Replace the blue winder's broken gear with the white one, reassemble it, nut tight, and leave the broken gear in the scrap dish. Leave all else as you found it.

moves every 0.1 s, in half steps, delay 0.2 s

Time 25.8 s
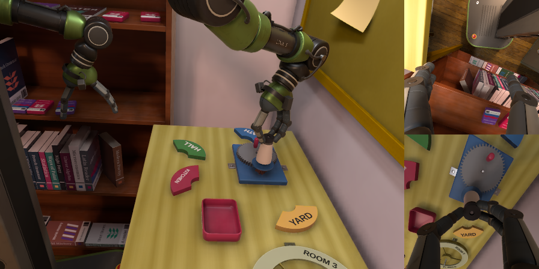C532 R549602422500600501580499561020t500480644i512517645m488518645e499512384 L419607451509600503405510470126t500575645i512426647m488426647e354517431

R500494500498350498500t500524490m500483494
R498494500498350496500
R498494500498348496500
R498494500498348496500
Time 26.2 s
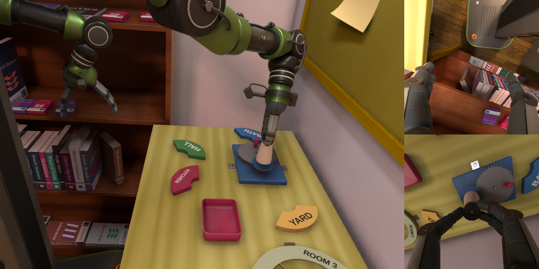C532 R549602422499600501511499599020t500480644i512517645m488518645e490518384 L419607451509600503405510470126t500575645i512426647m488426647e354517430

R498494500500348496500t500523490i500485495m500484494
R498494500500348496500
R498494500500348496500
R498494500502350496500t500522491i500487495m500485495
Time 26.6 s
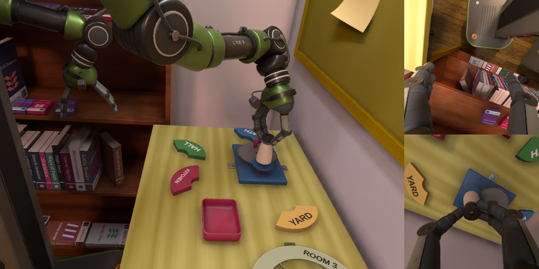C532 R549601422498600501435498576020t500480644i512516645m488518645e478528375 L419607451509600503405510470126t500575645i512426647m488426647e354517430

R498494500502352496500t500521492m500486495
R498494500504360494500i500488495
R498494500504394494500t500520492m500487495
R498494500504438494500i500489495m500488495
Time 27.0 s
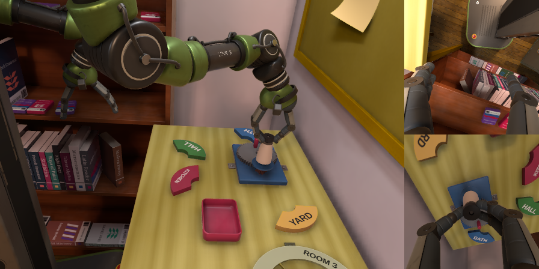C532 R549601422497600499400497504020t500479644i512516646m488517646e469534365 L419607451509600503405510470126t500575645i512426647m488426647e354517430

Rt500519493i500489496
hold
R498494500502496498500
hold
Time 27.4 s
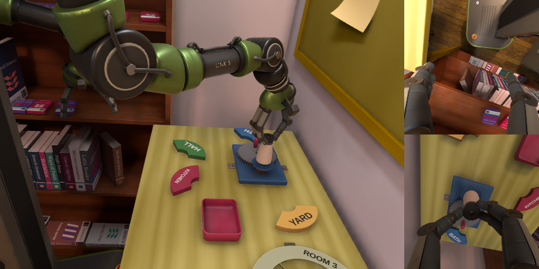C532 R549601422499600499409499460020t500479644i512516645m488517645e467536361 L419607451509600503405510470126t500575645i512426647m488426647e354517430

hold
R498498498500500500500
hold
hold
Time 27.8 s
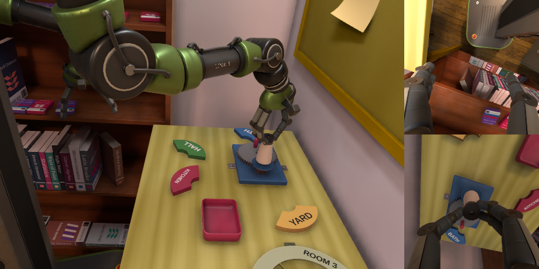C532 R549601422499600499409499458021t500479644i512517646m488518645e466536360 L419607451509600503405510470126t500575645i512426647m488426647e354517430

hold
Rt500518493i500490496m500489496
R498496500t500509497i500495498m500494498
R498494500502502498500t500499500i500500501m500499500
Rt500498500i500501500m500501500
R498494500502506498500t500497500i500503500m500503500
R498496500502540498500t500497500i500504500m500504500
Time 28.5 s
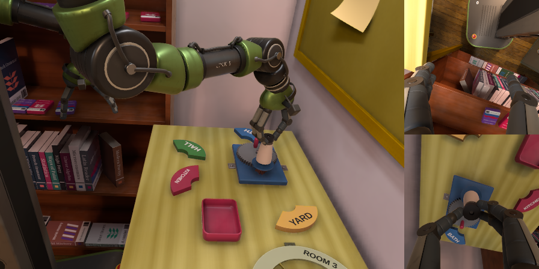C532 R549601422499600499409498458022t500478645i512517646m488518646e467536361 L419607451509600503405510470126t500575645i512426647m488426647e355517430

R498498500502580498500t500495500i500508500m500507500
R498498500500616498500
R500498502500636498500t500498500i500505500
R502496502500646498500m500502501
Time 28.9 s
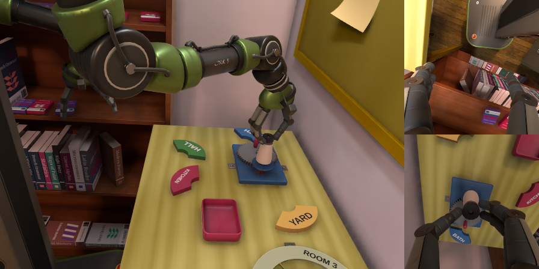C532 R548601422499600500403499474031t500474645i512522646m488523646e467536362 L419607451509600503405510470126t500575645i512426647m488426647e355517430

R504496502498648496500t500500501
R504496500498650498500
R502496500498650498500
R502496498498650498500
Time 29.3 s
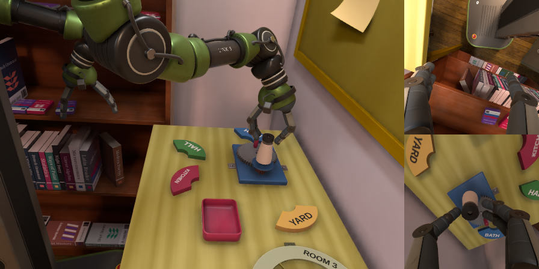C532 R548601422498600501412498548038t500472645i512526646m488527647e473532370 L419607451509600503405510470126t500575645i512426647m488426647e354517430

R500496496496650500500
R500496496496648502500
R498496496498648502500
R500496494498648502500
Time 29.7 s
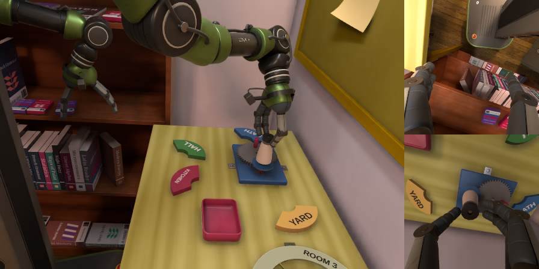C532 R549601422500600502476499597038t500472646i512527646m488527647e484523381 L419607451509600503405510470126t500575645i512426647m488426647e354517431

R498496494498650502500
R498496494498650502500
R498496494498650502500
R498496496498650502500
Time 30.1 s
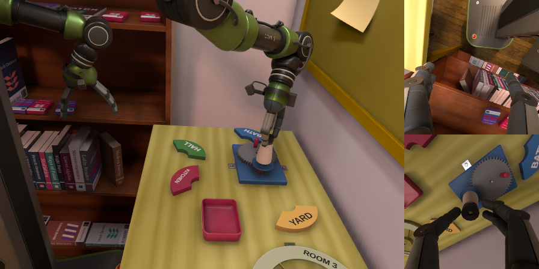C532 R549601422500600501554499584038t500472646i512527646m488527647e496513385 L419607451509600503405510470126t500575645i512426647m488426647e354517430

R498496496500648502500
R496498496500648502500
R496498496502650502500
R494498498502650502500
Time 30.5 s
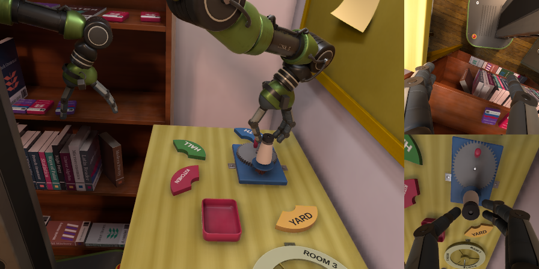C532 R549601422501600500598499518038t500472646i512527646m488527647e499514380 L419607451509600503405510470126t500575645i512426647m488426647e354517430

R494496498502650502500
R494496498502650502500
R496498498502650500500
R496498500502650500500
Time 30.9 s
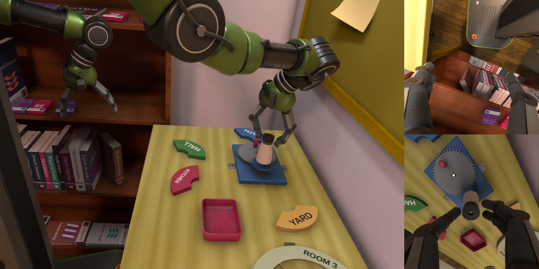C532 R549601422501600499580499440038t500472646i512527646m488527647e490524370 L419607451509600503405510470126t500575645i512426647m488426647e354517430

R496498500502646500500
R496496502504612500500
R496496502504566498500
hold
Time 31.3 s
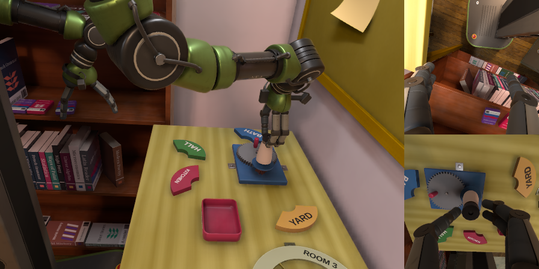C532 R549601421500600498510498401038t500472646i512527646m488527647e477532362 L419607451509600503405510470126t500575645i512426647m488426647e355517430

hold
hold
hold
R498498500500502500500t500503500i500498501m500497500
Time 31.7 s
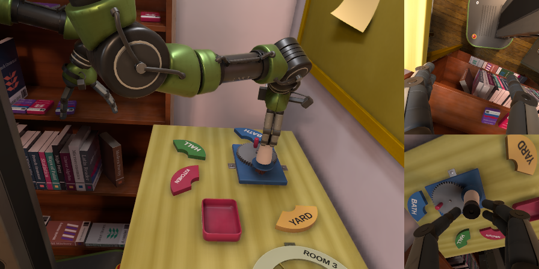C532 R549601422500600500482500402038t500472646i512527646m488527647e472534360 L419607451509600503405510470126t500575645i512426647m488426647e355517430

Rt500506500i500496501m500494500
hold
R498500498500492500500t500506500i500494500m500494500
R498500498500454500500t500504499i500496499m500497499
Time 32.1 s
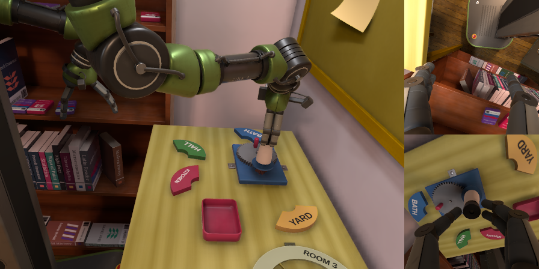C532 R549601422500600500481500402033t500474646i512525647m488525647e472534360 L419607451509600503405510470126t500575645i512426647m488426647e355517430

R498500498500410500500t500513495i500490497m500491497
R500500498500376500500t500516494i500489496m500489496
R500498498500360500500
R500498498502352502500t500517493i500489496m500488496
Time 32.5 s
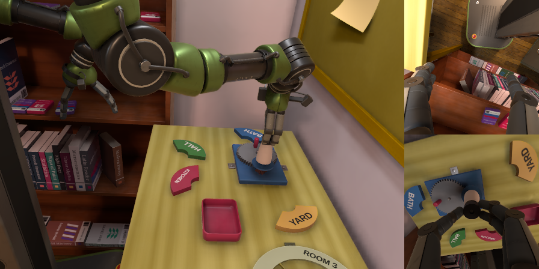C532 R549601422500600500500500400024t500478645i512519646m488520646e475533361 L419607451509600503405510470126t500575645i512426647m488426647e354517430

R500496498502350502500t500518493m500487496
R500496498502350502500i500489496
R500496498500350502500t500518492i500488496m500486495
R500496500500350502500
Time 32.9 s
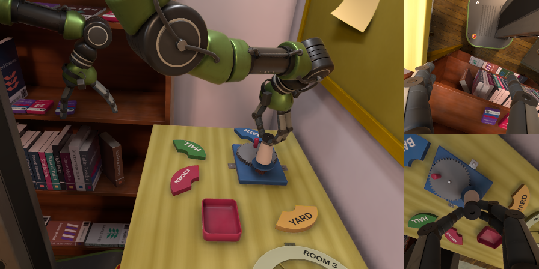C532 R549601422501600499571499429021t500480645i512518646m488519646e488526368 L419607451509600503405510470126t500575645i512426647m488426647e354517430

R500496500500350502500i500489496
R500496500498350502500t500520492i500488496m500486495
R500496500498350502500t500521491i500487495m500485494
R500496500498350502500t500522491i500486495m500484494
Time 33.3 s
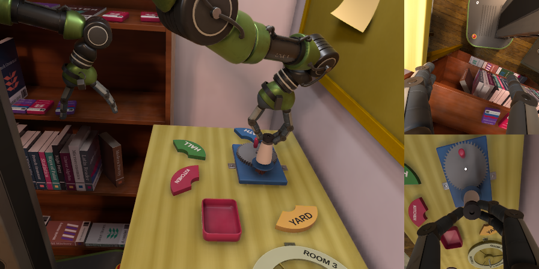C532 R549601422501600501600499503021t500479644i512518645m488518646e497517377 L419607451509600503405510470126t500575645i512426647m488426647e354517430

R500496500498348502500
R498496500498348500500
R498496500498348500500
R498496500498350498500
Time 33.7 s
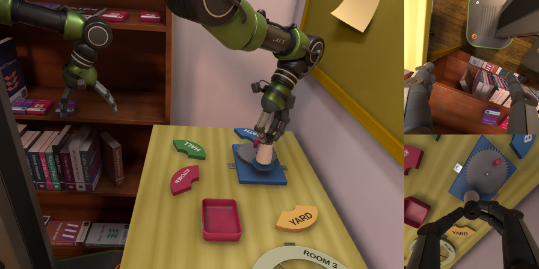C532 R549601422500600501566499575021t500479644i512517645m488518646e498513385 L419607451509600503405510470126t500575645i512426647m488426647e355517430

R498496502498350498500
R498496500498348498500
R496496500498348496500
R496496500498348496500
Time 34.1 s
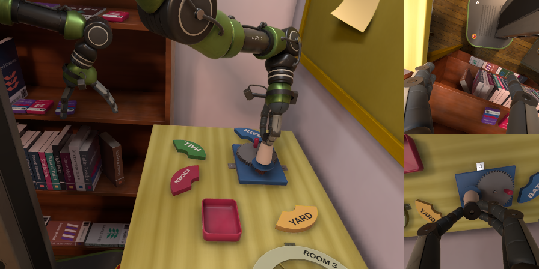C532 R549601422499600502490498600021t500479644i512517645m488518646e487521382 L419607451509600503405510470126t500575645i512426647m488426647e355517430

R496496500500348496500
R496496500500348496500
R496496500500350496500
R496496500502354496500
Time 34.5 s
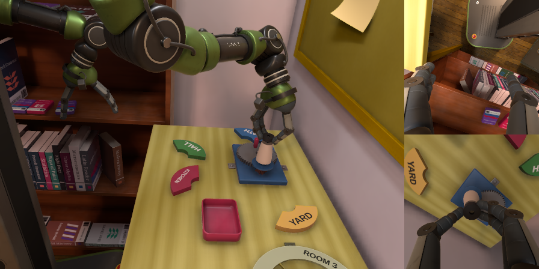C532 R549601422498600501420498561021t500479644i512517645m488518646e475530372 L419607451509600503405510470126t500575645i512426647m488426647e355517430

R496496500502360496500
R498496500502394494500
R498496498502436494500
hold
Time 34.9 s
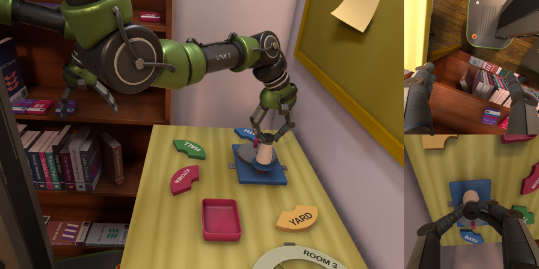C532 R549601422498600499401497485021t500479644i512517645m488518646e468535363 L419607451509600503405510470126t500575645i512426647m488426647e354517430

hold
R498496500t500521492i500487495m500486495
hold
Rt500518493i500489496m500488496
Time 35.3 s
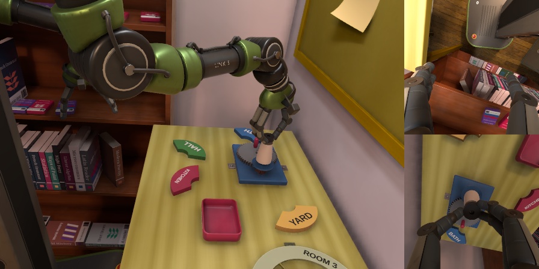C532 R549601422500600499409500458021t500479644i512517645m488518646e466536360 L419607451509600503405510470126t500575645i512426647m488426647e354517430

Rt500508498i500495499m500495499
Rt500499500i500501500m500501500
Rt500498500i500502500m500501500
R498498498500502500500t500497500i500503500m500502500
R498498498500532500500t500497500i500504500m500503500
R498498498500572500500t500495500i500506500m500506500
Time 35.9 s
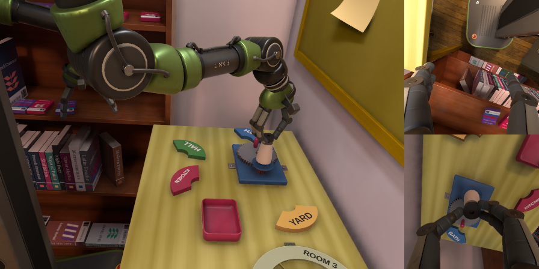C532 R549601422500600500409500458025t500477645i512519646m488520646e466536360 L419607451509600503405510470126t500575645i512426647m488426647e354517430

R498498500500608500500t500497500i500506500
R500498500500632500500m500504500
R502498502500644498500t500499500
R502496500498650496500
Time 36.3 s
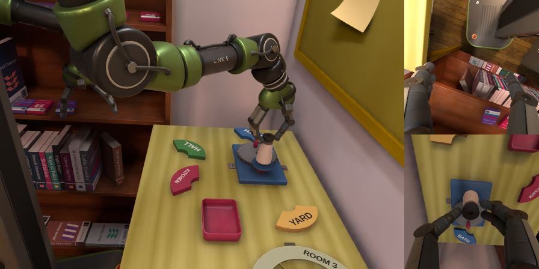C532 R548601422499600500401499486035t500473645i512525646m488525646e467535363 L419607451509600503405510470126t500575645i512426647m488426647e354517430

R502496500498652496500m500501500
R502496500498652498500
R502496498498652498500
R502496498498652500500
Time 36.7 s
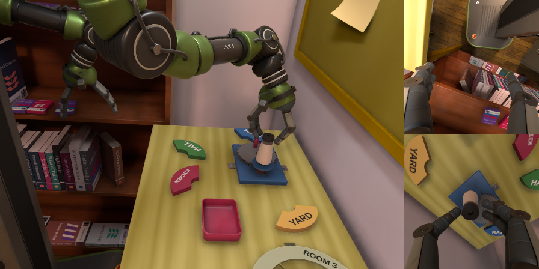C532 R548601422499600501421499561037t500472645i512527646m488527646e475530372 L419607451509600503405510470126t500575645i512426647m488426647e354517431

R500496496498652500500
R500494496498652502500
R498494494498652502500
R498494494498652502500
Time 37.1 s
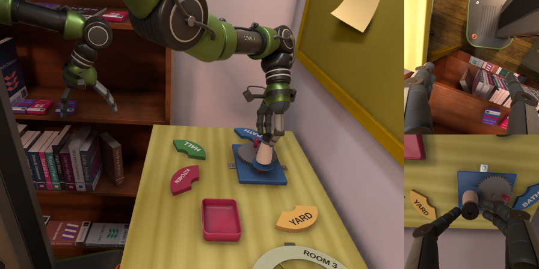C532 R549601422500600502493498600038t500472645i512527646m488527646e487521382 L419607451509600503405510470126t500575645i512426647m488426647e354517430

R498496494498652502500
R498496494498652502500
R498498496500652502500
R498496496500652502500
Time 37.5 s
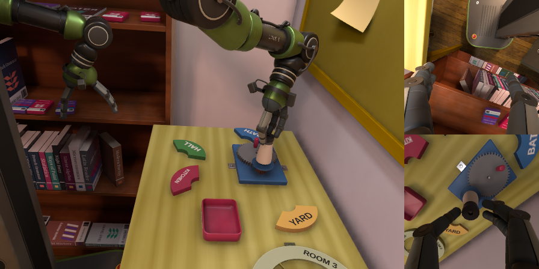C532 R549600422501600501569499572038t500472645i512527646m488527646e497513384 L419607451509600503405510470126t500575645i512426647m488426647e354517430

R496498496500652504500
R496498496502652504500
R494498498502652502500
R494496498502652502500
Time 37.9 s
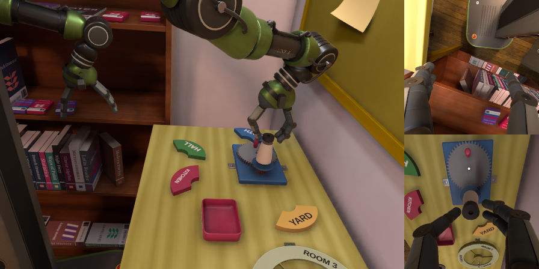C532 R549600422501600500600499497038t500472645i512527646m488527646e497517377 L419607451509600503405510470126t500575645i512426647m488426647e354517430

R494496498502652502500
R494496498502652500500
R494496500502652500500
R496496500502652500500
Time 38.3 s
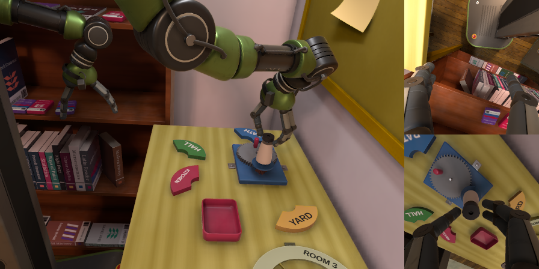C532 R549600422501600499565499424038t500472645i512527646m488527646e487527367 L419607451509600503405510470126t500575645i512426647m488426647e354517430

R496498502502648498500
R498498502502644498500
R498496504504624496500
R500496504504584496500
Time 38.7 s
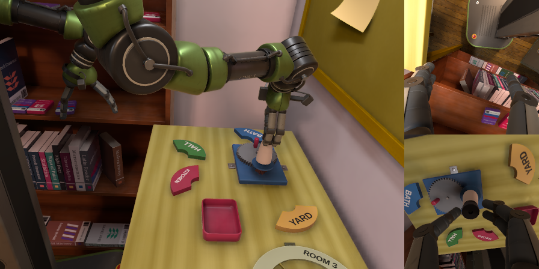C532 R549600421499600498488498401038t500472645i512527646m488527646e474534361 L419607451509600503405510470126t500575645i512426647m488426647e355517430

hold
R500498502502518498500
hold
hold
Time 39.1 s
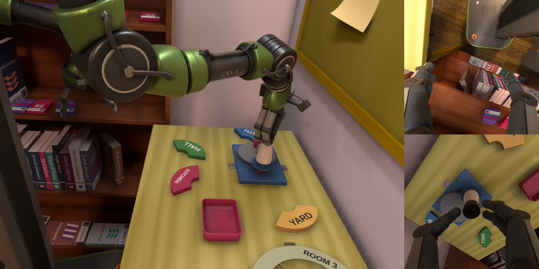C532 R549600422500600500438500421038t500472645i512527646m488527646e468536359 L419607451509600503405510470126t500575645i512426647m488426647e355517430

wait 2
Rt500504500i500496500m500496500
hold
R498500498t500504500m500496500
R498500498500494500500t500504500i500496500m500496500
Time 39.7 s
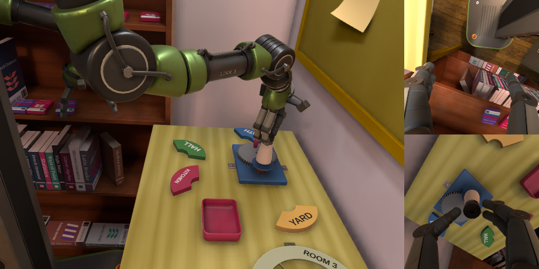C532 R549600422500600500436500423037t500472645i512526646m488527646e467536359 L419607451509600503405510470126t500575645i512426647m488426647e355517430

R498500498500460500500t500504500m500496500
R498498498500420500500t500504500i500496500m500496500
R498498498500388500500t500502500i500499500m500499500
R498498498502370500500t500513495i500492497m500491497
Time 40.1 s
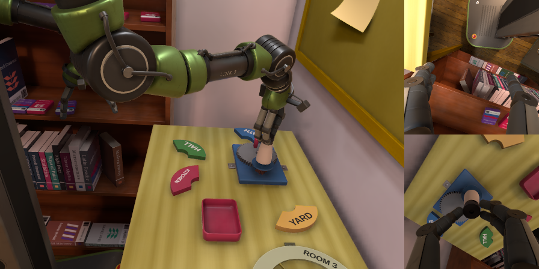C532 R549600422500600500440500420027t500477645i512521646m488521646e468536359 L419607451509600503405510470126t500575645i512426647m488426647e355517430

R498498500502364500500t500525489i500483494m500483493
R500498500502360502500t500528486i500481492m500481492
R500496500502360502500t500527488i500481493m500482493
R500496498502360502500t500525488i500482493
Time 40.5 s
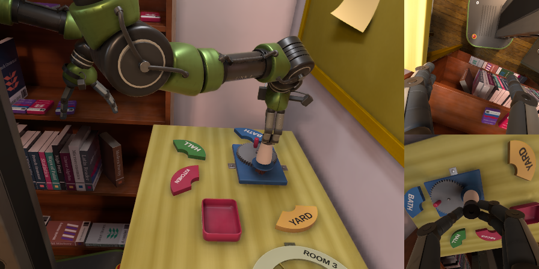C532 R549600422500600499501499400021t500479644i512518645m488517645e475533361 L419607451509600503405510470126t500575645i512426647m488426647e354517430

R500496498502360502500t500524489
R500496498502360502500
R500496498500360502500m500483494
R500496500500360502500i500483494
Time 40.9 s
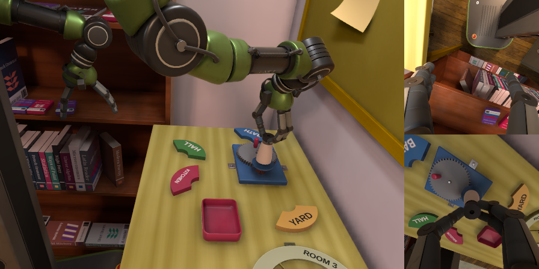C532 R549601422501600499570499428020t500480644i512518645m488517645e487527367 L419607451509600503405510470126t500575645i512426647m488426647e354517430

R500496500500360502500
R500496500498358502500t500524490
R500496500498358502500
R500496500498358502500
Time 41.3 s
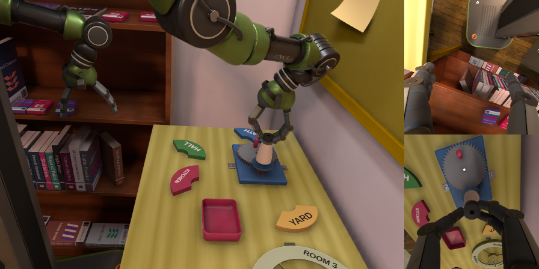C532 R549600422501600501600499497020t500480644i512518645m488517645e497517376 L419607451509600503405510470126t500575645i512426647m488426647e354517430

R498496500498360500500
R498496500498360500500t500523490i500484494m500484494
R498496500498360498500
R498496500498358498500
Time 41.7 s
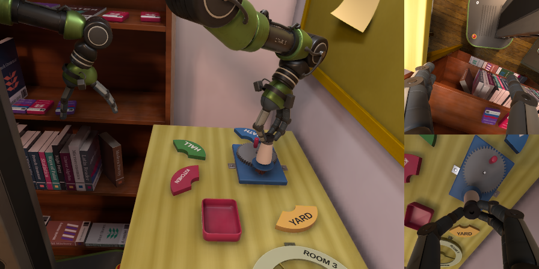C532 R549600422500600502574499567020t500480644i512518645m488517645e498513384 L419607451509600503405510470126t500575645i512426647m488426647e355517430

R498496500498354498500t500522491i500485495m500485495
R498494500496352498500
R498494500496348496500
R498492500498348496500
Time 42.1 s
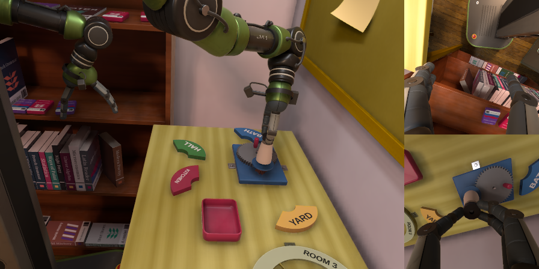C532 R549600422499600502507498600020t500480644i512518645m488517645e489519383 L419607451509600503405510470126t500575645i512426647m488426647e354517430

R496490500498346496500t500521492i500486495m500486495
R498490500500352496500
R498492500500388494500t500520492i500487495m500487495
R498492498500434494500t500520492m500488495
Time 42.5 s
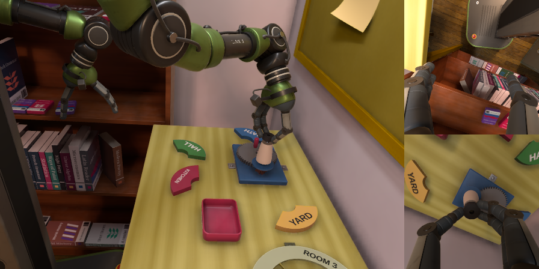C532 R549600422498600501431498573020t500479644i512517645m488517646e477529374 L419607451509600503405510470126t500575645i512426647m488426647e354517430

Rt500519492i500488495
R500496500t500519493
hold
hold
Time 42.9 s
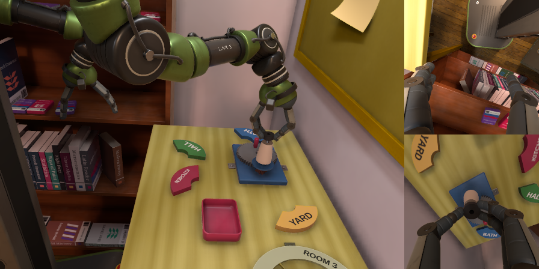C532 R549599422499600500406499533020t500480644i512518645m488517646e471533368 L419607451509600503405510470126t500575645i512426647m488426647e354517430

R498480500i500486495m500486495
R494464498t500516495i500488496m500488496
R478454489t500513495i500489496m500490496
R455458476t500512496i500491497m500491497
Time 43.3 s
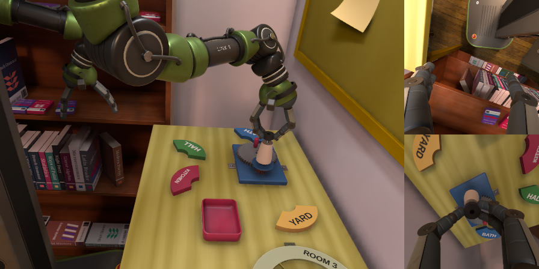C532 R549599422500600500405500531020t500480644i512518645m488517646e470533368 L419607451509600503405510470126t500575645i512426647m488426647e354517430

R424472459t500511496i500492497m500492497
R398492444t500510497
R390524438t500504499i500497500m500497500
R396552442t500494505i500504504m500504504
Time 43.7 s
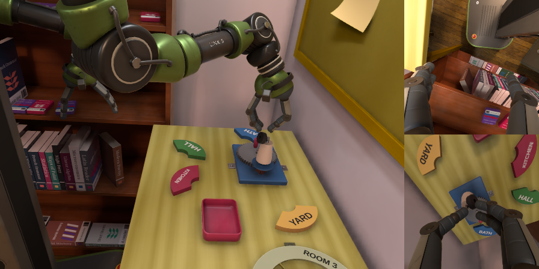C532 R543592419500600500405500531006t500488642i512512643m488512644e465535363 L419607451509600503405510470126t500575645i512426647m488426647e355517430

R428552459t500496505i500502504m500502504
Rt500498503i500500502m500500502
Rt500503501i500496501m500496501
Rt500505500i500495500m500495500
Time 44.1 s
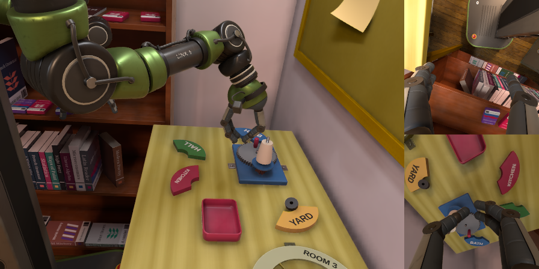C532 R527598410500600500405500531009t500487645i512513646m488513646e453539352 L419607451509600503405510470126t500575645i512426647m488426647e355517430

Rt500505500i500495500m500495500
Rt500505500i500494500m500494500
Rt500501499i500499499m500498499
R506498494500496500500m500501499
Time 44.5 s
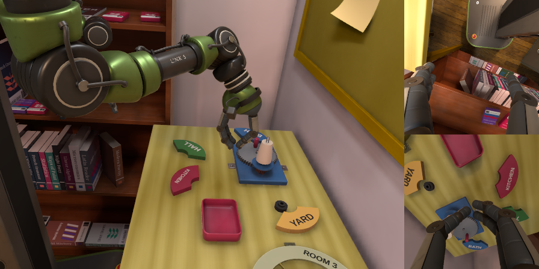C532 R525600409500600500405500531001t500491646i512509647m488508647e452539350 L419607451509600503405510470126t500575645i512426647m488426647e355517430

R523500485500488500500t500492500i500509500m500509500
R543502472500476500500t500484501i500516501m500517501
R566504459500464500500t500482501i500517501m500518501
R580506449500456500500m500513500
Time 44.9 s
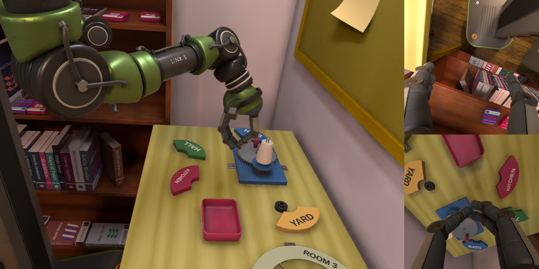C532 R527599409500600500404500529000t500491645i512509646m488508646e452539350 L419607451509600503405510470126t500575645i512426647m488426647e355517430

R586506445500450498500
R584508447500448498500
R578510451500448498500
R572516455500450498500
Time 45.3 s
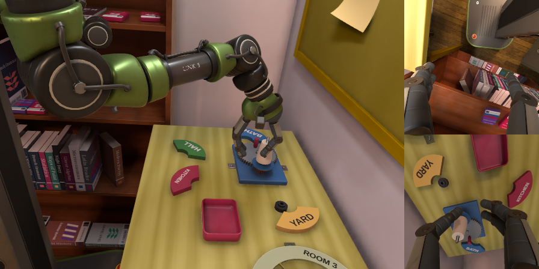C532 R538600402499600500400499508034t500474646i512525647m488525647e453539350 L419607451509600503405510470126t500575645i512426647m488426647e355517430

R566526459500456498500
R560544462500466498500
R551570466500478498500
R539584473
